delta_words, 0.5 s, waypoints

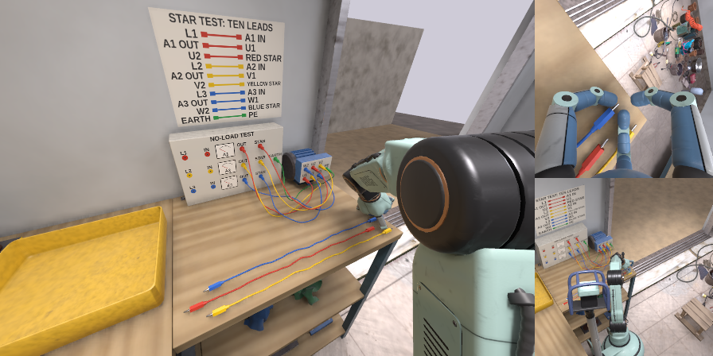R 404 444 483, 57 79 22, 68 -31 -67, 21, tips 0 -19 132, 16 10 133, -16 9 132. Base. Head -24 30. Camera 1307, 0 51 86, 100 0 0

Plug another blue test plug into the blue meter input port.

R left 25 down 8 near 10 tipaway 0 open 1t500499501i500500500m500500501 B500500500 E500500
